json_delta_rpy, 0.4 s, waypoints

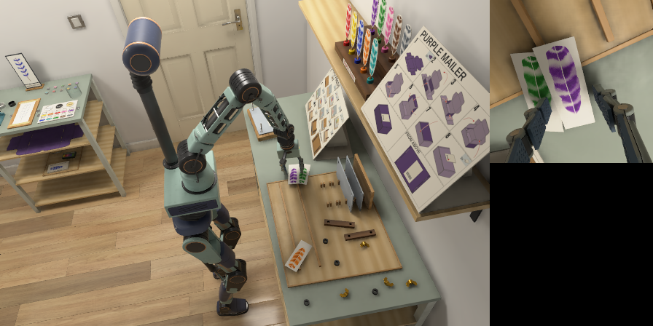R 448 120 33, 12 5 -99, -97 22 -11, 65. Base. Camera 222 -1045 1399, 0 68 -73, 98 -14 -12

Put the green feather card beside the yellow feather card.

{"arm": {"position": {"x": -0.3, "y": -0.2, "z": 0.4}, "rotation": {"roll": -0.1, "pitch": 0.0, "yaw": -0.1}, "grip": 0.33}, "base": {"forward": -0.4, "left": 0.2, "turn_left": 0.0}}
